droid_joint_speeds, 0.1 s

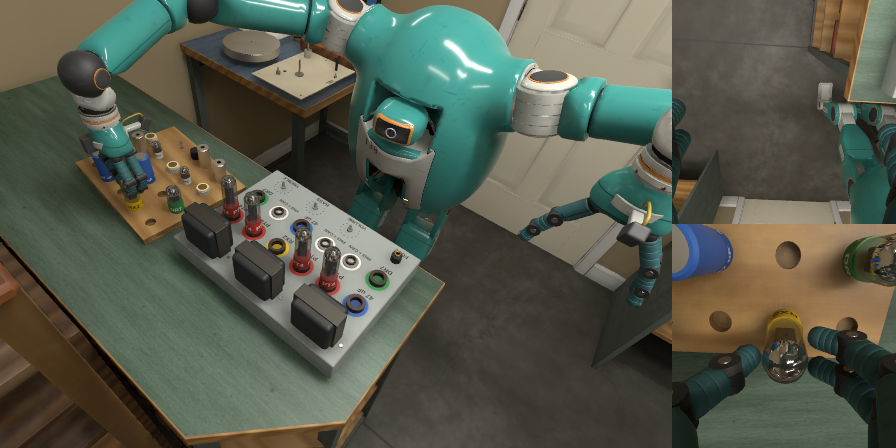R joints 97 66 -88 68 104 -80 -69, 577 -364 83, 0 1 -100, 0 100 1, 32, tips 0 -25 145, 12 24 147, -12 24 147. L joints 101 107 -64 114 -64 104 -56, 342 401 273, 0 0 -100, 0 -100 0, 126, tips 0 75 145, 12 -74 147, -12 -74 147. Torso joints 466. Base. Camera 824 298 650, -59 -35 -73, -61 79 11

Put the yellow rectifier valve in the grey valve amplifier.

[0.00, 0.00, 0.00, 0.00, 0.00, 0.00, 0.00, 0.82, 0.000, 0.016, 0.000, 0.000, -0.015, 0.000, 0.000, -0.015, 0.000, 0.00, 0.00, 0.00, 0.00, 0.00, 0.00, 0.00, 0.00, 0.000, 0.000, 0.000, 0.000, 0.000, 0.000, 0.000, 0.000, 0.000, 0.000, 0.000, 0.000, 0.00]
